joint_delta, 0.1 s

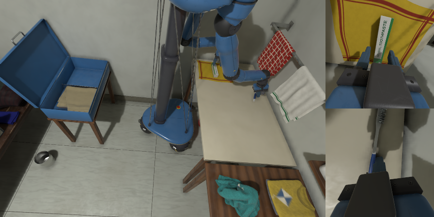R joints -18 24 59 -8 -63 -68, 630 -62 298, 37 -1 -93, 93 -2 37, 0. L joints -2 -18 122 0 -103 -89, 319 205 354, 0 0 -100, -100 2 0, 52. Torso joints 732. Base. Camera -218 -918 1215, 7 58 -81, 99 2 10

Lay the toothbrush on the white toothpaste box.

R500506500516451491502 L508519505500476492500 B500500500
